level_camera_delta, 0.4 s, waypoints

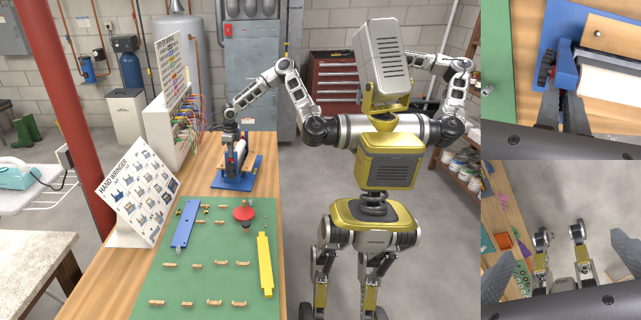R 581 472 1294, 0 100 0, 100 0 -8, 110. L -68 662 1184, -1 100 0, 22 0 98, 6. Base. Camera 833, -2 50 86, 100 4 0

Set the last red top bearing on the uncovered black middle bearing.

R500500500 L500520500500501499510
